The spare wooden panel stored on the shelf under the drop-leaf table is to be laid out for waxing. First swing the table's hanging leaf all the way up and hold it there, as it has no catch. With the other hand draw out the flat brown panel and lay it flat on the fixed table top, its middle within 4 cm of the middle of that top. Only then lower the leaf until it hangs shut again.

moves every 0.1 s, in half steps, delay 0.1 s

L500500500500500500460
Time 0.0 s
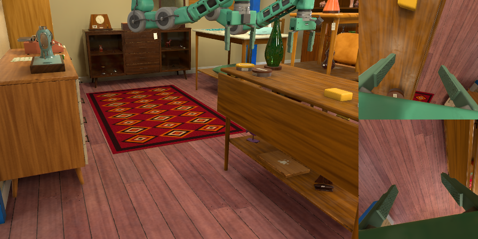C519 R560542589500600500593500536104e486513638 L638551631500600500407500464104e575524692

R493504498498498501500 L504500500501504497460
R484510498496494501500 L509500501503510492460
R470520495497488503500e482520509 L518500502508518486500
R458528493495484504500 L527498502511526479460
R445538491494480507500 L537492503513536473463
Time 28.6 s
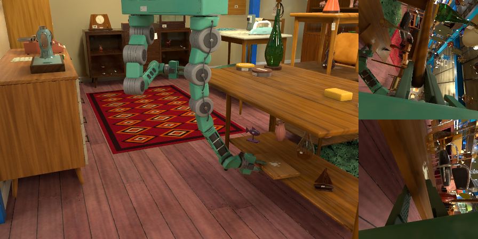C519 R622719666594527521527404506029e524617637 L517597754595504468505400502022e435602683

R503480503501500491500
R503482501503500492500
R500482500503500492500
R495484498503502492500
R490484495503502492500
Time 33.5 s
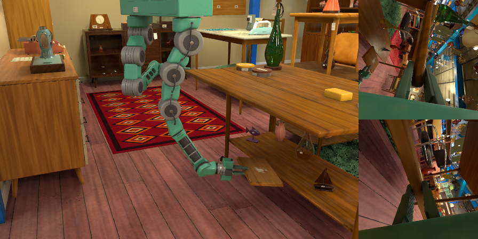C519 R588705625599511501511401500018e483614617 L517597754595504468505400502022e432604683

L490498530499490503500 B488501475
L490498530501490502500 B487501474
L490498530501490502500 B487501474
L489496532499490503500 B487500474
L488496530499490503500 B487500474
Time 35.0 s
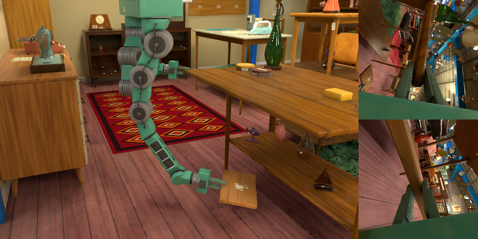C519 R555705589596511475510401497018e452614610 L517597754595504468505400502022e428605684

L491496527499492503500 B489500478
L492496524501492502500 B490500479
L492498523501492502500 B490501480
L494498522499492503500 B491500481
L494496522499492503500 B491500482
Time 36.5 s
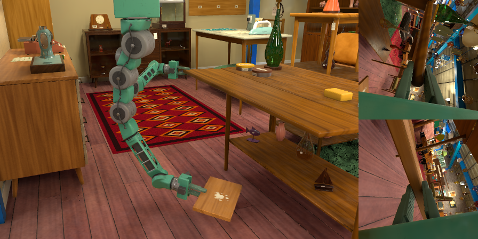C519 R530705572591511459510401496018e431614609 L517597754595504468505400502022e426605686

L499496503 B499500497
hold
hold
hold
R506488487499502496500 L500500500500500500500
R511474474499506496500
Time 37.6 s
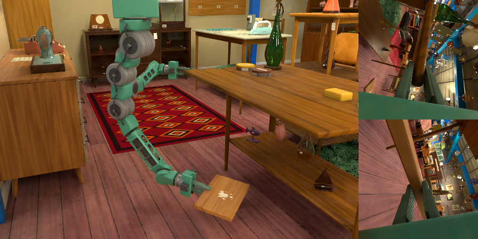C519 R535690555585509448508400495018e428611616 L517598754595504468505400502022e426605685

R523398416497520493500
R516396421495520493500
R511390423495522493500
R504388428495522493500
R498382434497522493500
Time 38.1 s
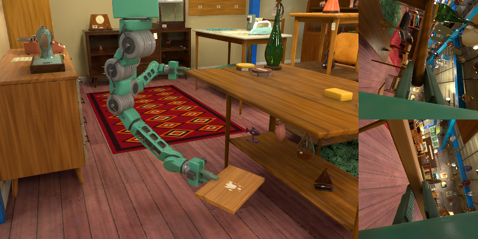C519 R538667536575506434505400496018e427608620 L517598754595504468505400502022e426605685

R489380440498522494500
R484378444496524495500
R480380450496524495500e491478510
R480378454496522495500e490486513
R480374459496518495500e490492513
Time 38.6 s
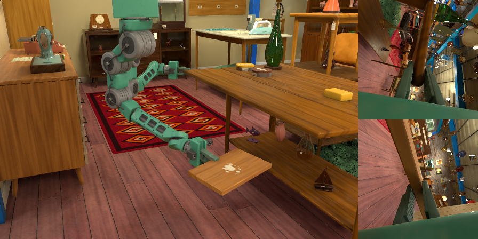C519 R534637521560505420502400496018e425601623 L517598754595504468505400502022e426605685

R484372463497518497500e495494509
R489370472497514499500e497494503
R495372481497510499500e499498498
R505370491497506499500e502502493
R519372503500502500500e507510484
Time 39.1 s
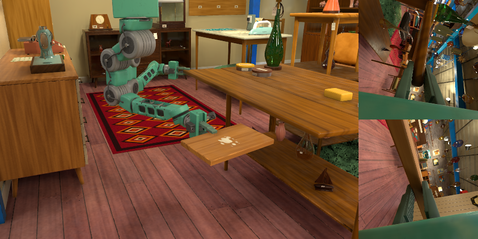C519 R530606514549505413502400495018e423598625 L517598754595504468505400502022e426605685

R536374516500494500500e516518474
R549380526500488500500
R561388536501484502500
R574394546503482501500
R585416557503480503500
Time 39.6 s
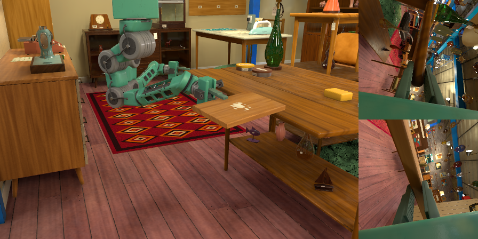C519 R541577520556511418505401491018e427599618 L517598754595504468505400502022e426606685

R593432567503476503500
R599452577503472503500
R599464584503472503500
R598472593503474503500
R595476594503476503500
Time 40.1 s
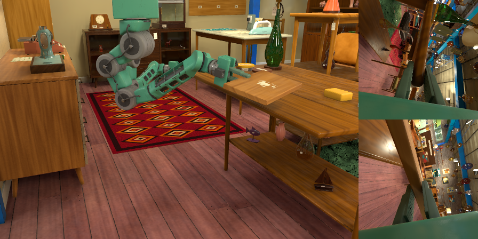C519 R568563542573519434514402487018e442597606 L517598754595504468505400502022e426606686

R594480597503476503500
R592484597503476503500
R589486601501476502500
R588488603501476502500
R586492604501476504500
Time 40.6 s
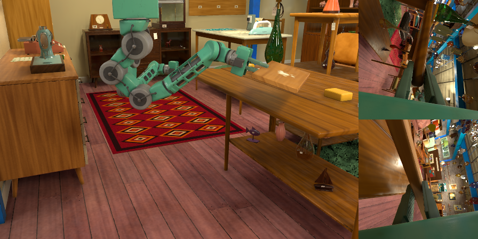C519 R590560567584526452522403487018e458595602 L517598754595504468505400502022e426606685

R586494604501476504500
R585498607501476504500
R583498609503476501500
R582500610501474502500
R580504611501474504500
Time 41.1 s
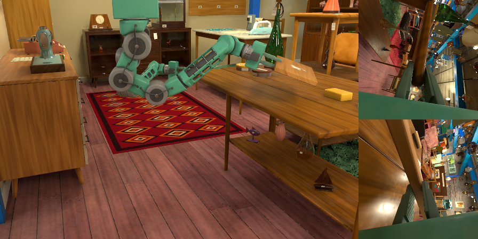C519 R609559592590531469529405490018e471591604 L517598754595504468505400502022e426606685

R579508609501474504500
R578510611499474503500
R575514610499476503500
R573514611499478503500
R575516608499478503500
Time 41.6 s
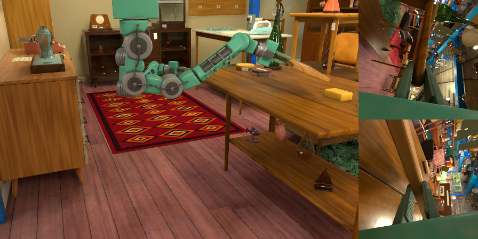C519 R628562621592537490537407497018e487585609 L517598754595504468505400502022e426606685

R575518608498478501500
R574518606498478501500
R573522605498480501500
R573522594500484500500
R570524584500486500500
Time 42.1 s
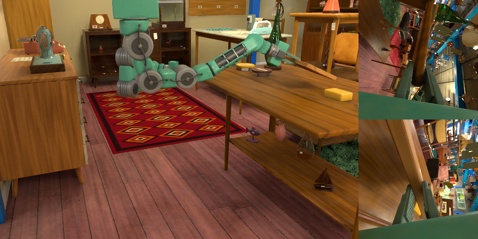C519 R648568651591541508540409506018e506574619 L517598754595504468505400502022e426606685

R566524571499488498500
R563524557499490498500
R559528541
R551530525501498497500
R539534513
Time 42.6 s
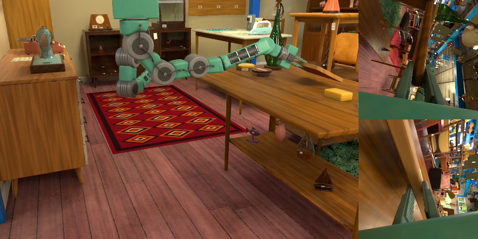C519 R663575665590542514541409510018e518563625 L517598754595504468505400502022e426606685

R529536504
R521530498
R514522497e513520499 Le501498502
R507508497e506520498
Re506512498
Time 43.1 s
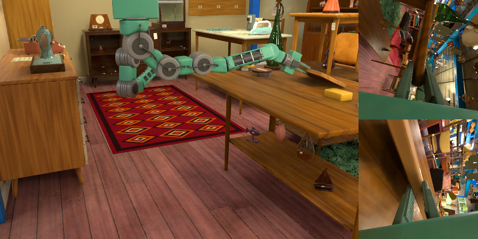C519 R667582666590541515540409510018e521564626 L517598754595504468505400502022e426606685

Re504502499
hold
R504502499501500502527
R504502500500500504500
hold
R497516499500500504500
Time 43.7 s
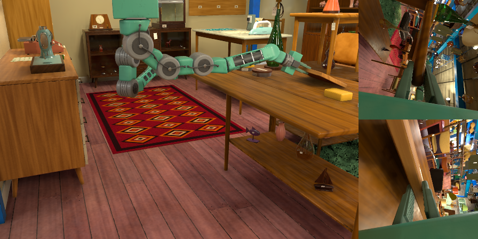C519 R668582666590542515541409510018e522563626 L517598754595504468505400502022e426606685

R493530498500500504500
R490532497500500504500
R489524500500500504500
R486518497498500507500
R481514497498500507500e489520498 Le500498500
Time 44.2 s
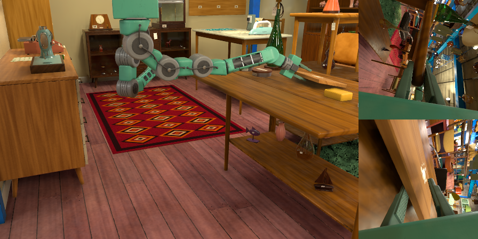C519 R666588665588546515545411510046e520566625 L517598754595504468505400502022e426606685

R479508495498500507500e487518499
R480506497497500510500e489510498
R482500498497500510500
R486500497497500510500
R489498498499500509500
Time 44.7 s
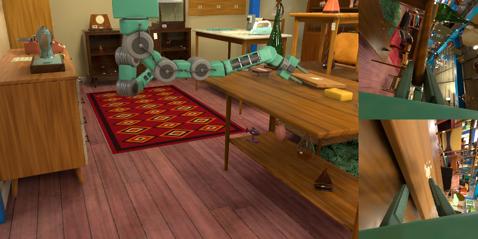C519 R660591664584553514551415512046e518568625 L517598754595504468505400502022e426605685

R490502497499500509500
R493506498498500507500
R493502498498500505500
R491502499
R489502498499500503500
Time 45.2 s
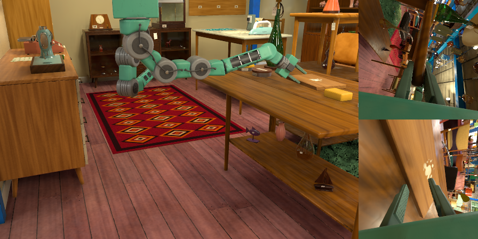C519 R658590663581557513556418513045e518567625 L517598754595504468505400502022e426605685

R486500497
R483494496
R486498497
hold
hold
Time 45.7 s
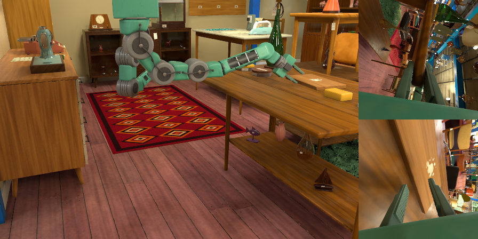C519 R654590662580558513557419514045e516570624 L517598754595504468505400502022e426605685

R503500501
L501500502500500500500
hold
hold
hold
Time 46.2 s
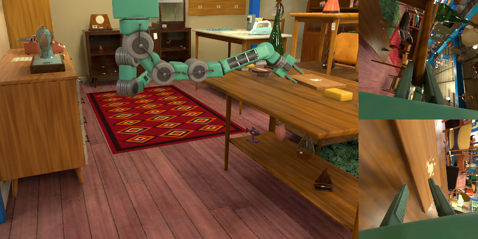C519 R655590662580558513557419514045e516570624 L517598754595503468504400502022e426605685

R490482497504502499535 L503492501499500503533
R479462491506504498500 L503490501
R465440482507506495500 L503490501500500500500
R456428474506506493500 L505490502
R448420467505508491500 L505492502501500497500
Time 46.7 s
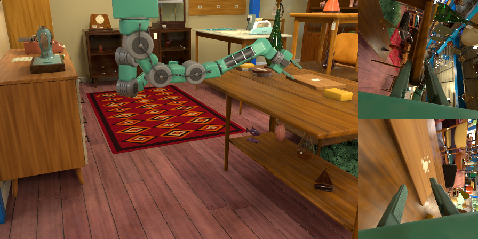C519 R649582660582556513555417509056e513572623 L517597754595503468504400502035e426605686

R449422464503508490500 L507490502
R457436467501506491500 L507492502
R467456476500504494500 L507492502501498497500
R484476487
R497488497499502498500 L505496502500500500500
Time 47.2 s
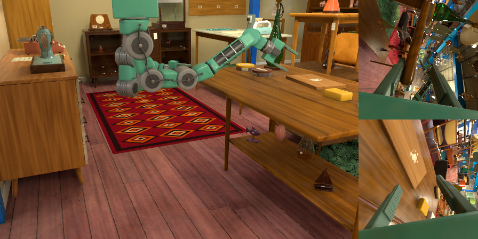C519 R637567652586550509550413505080e504578620 L517596754595501468502400501057e426605686

hold
L505494502
hold
hold
R503500503
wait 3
L503506501503500497500
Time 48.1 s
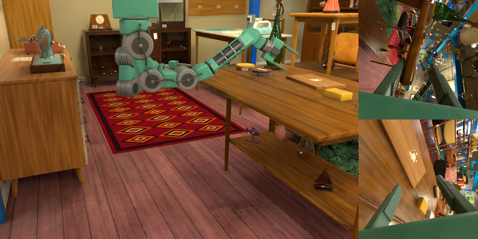C519 R637566652586550509550413505080e503578620 L517596754595502468502400501057e426605686

L502518499507500491500
L502534499511500485500
L502544499514502482500
L504558500519502477500
L507568502524504473500
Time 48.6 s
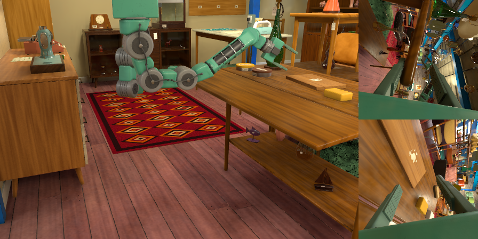C519 R638566652586550509550413505080e503578620 L517605753594493467490401492057e425606685

L511572502528504474500
L514570503532506477500
L517568504533508481500
R501500502 L521570505536508482500
L524568506537510484500
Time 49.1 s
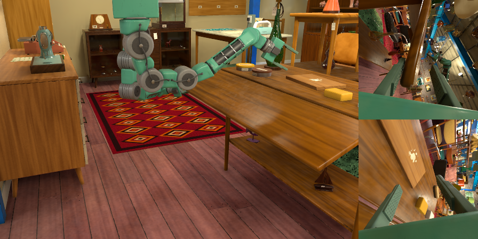C519 R638566652586550509549413505080e503578620 L520623754589482459467411469057e427611694

L526566507535510486500
L529564508536512488500
L531562509537514490500
L534560510536516492500
L536558510535518495500
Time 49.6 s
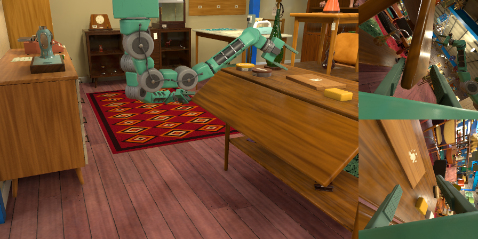C519 R638566652586550509549413505080e503578620 L529639756582484444451430448057e433617711

L535554508536520499500
L535550508537520501500
L536548510537518501500
L537546511537518501500
L537544513537518503500
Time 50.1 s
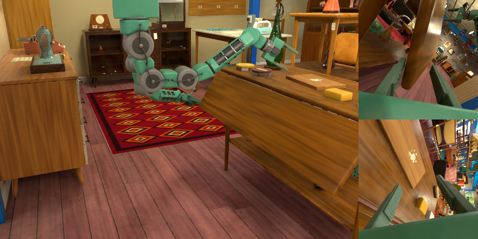C519 R638566652586550509549413505080e503578620 L539651759571501430439450438057e444617729

L537542513537518503500
L540540514539518502500
L540538519537516501500
L540532521536514499500
L538530521533512498500
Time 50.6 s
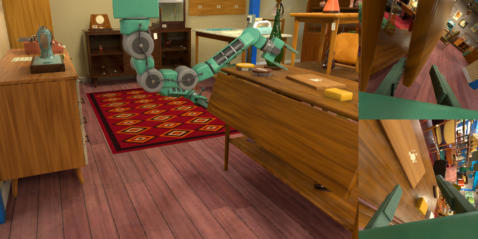C519 R638566652586550509549413505080e503578620 L552661765559525424428474435056e458612744

L535524523531510497500
L528522523526510496500
L524516523522508496500
L520512522517508495500
L519510521516506496500
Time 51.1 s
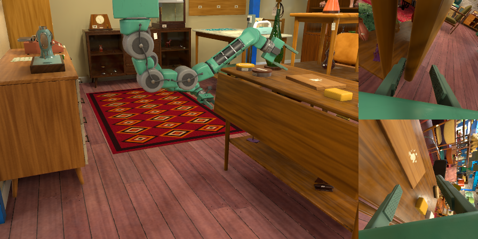C519 R638566652586550509549413505080e503578620 L560664770555537426422491438056e465607751

L516508519514506497500
L514506514510504498500
L508504510506502498500
L504504505
L501502502503500501500
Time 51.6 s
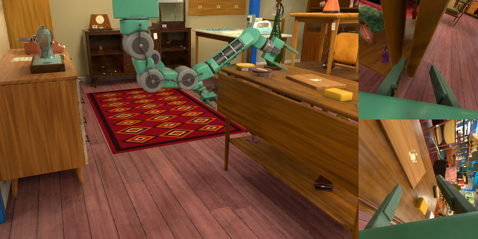C519 R638566652586550509549413505080e503578620 L564665774554542427420499440055e471603756

hold
hold
L492494512
L482486526
L469474542
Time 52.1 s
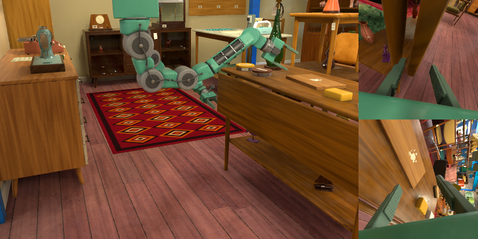C519 R638566652586550509549413505080e503578620 L563664776554543427420499440055e470602756

L458466546
L447458540499496498500
L442460527498494501500
L445464513498492501500
L453468506500494500500
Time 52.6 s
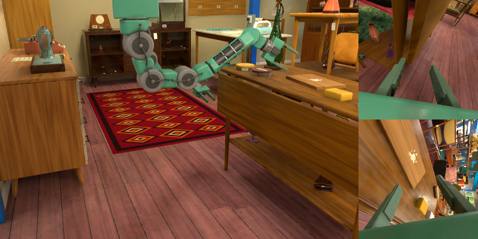C519 R638566652586550509550413505080e503578620 L551655785556543429422499438055e464605756

L466476500500496500500
L477482501500496500500
L489492498
hold
L500500500
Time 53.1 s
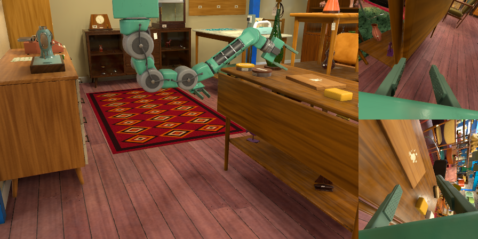C519 R638566652586550509550413505080e503578620 L545650785559543431424499435055e457609750

hold
hold
hold
hold
hold
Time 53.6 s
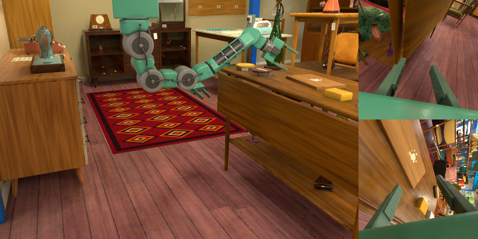C519 R638566652586550509549413505080e503578620 L545650785559543431424499435055e457609750

hold
hold
hold
hold
hold
